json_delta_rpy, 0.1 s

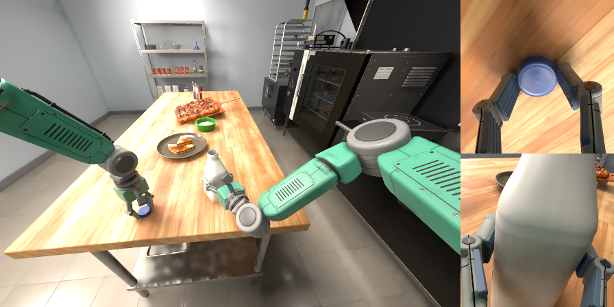R 545 -6 93, 90 43 -8, 43 -90 0, 70. L 491 249 17, 0 0 -100, -80 60 0, 40. Base. Camera 131 -10 485, 81 -10 -58, -12 -99 0

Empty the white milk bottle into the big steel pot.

{"right": {"position": {"x": -0.8, "y": 0.0, "z": 6.9}, "rotation": {"roll": -0.4, "pitch": 0.0, "yaw": 0.7}, "grip": 0.52}, "left": {"grip": 0.62}}
